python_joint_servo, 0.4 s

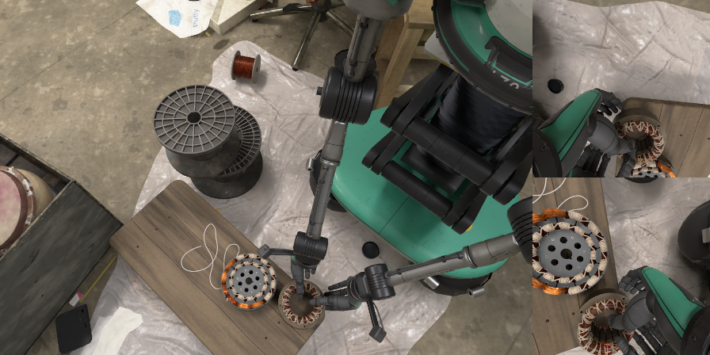R joints 37 -2 -31 38 5 -44 164, 451 -74 146, 47 44 -76, -55 -53 -65, 57, tips 15 11 125, 21 83 125, 4 83 125, -12 84 121, -28 86 109. L joints 37 -2 -45 35 11 -24 170, 449 0 152, 57 -60 -56, 38 -41 83, 61, tips 15 -9 124, 21 -85 125, 4 -86 125, -13 -86 122, -28 -87 109. Torso joints 22. Camera 630 -3 1181, -31 -30 -90, -67 74 -2
right.servo_j([0.649, -0.034, -0.536, 0.671, 0.080, -0.763, 2.857])
right.gripper.move(0.057)
right.move_thumb(0.015, 0.011, 0.125)
right.move_index(0.021, 0.083, 0.125)
right.move_middle(0.004, 0.083, 0.125)
right.move_ring(-0.012, 0.084, 0.121)
right.move_little(-0.028, 0.086, 0.109)
left.servo_j([0.653, -0.037, -0.791, 0.610, 0.191, -0.419, 2.969])
left.gripper.move(0.061)
left.move_thumb(0.015, -0.009, 0.124)
left.move_index(0.021, -0.085, 0.125)
left.move_middle(0.004, -0.086, 0.125)
left.move_ring(-0.013, -0.086, 0.122)
left.move_little(-0.028, -0.087, 0.109)
torso.move(0.022)

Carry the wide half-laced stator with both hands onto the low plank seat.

right.servo_j([0.652, -0.036, -0.535, 0.664, 0.080, -0.759, 2.856])
right.move_ring(-0.012, 0.083, 0.121)
right.move_little(-0.027, 0.085, 0.109)
left.servo_j([0.663, -0.048, -0.791, 0.582, 0.196, -0.407, 2.964])
left.move_index(0.021, -0.084, 0.125)
left.move_middle(0.004, -0.085, 0.125)
